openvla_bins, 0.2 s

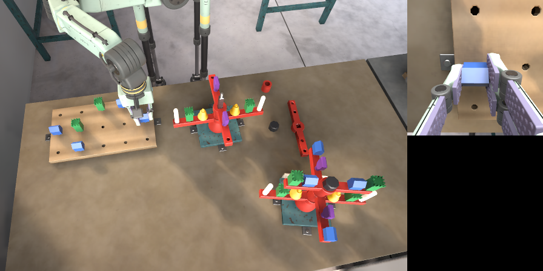R -182 -60 843, -3 46 89, -98 15 -11, 25. Camera 776, 2 -46 -89

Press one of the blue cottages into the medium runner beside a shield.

128 122 116 128 128 128 0
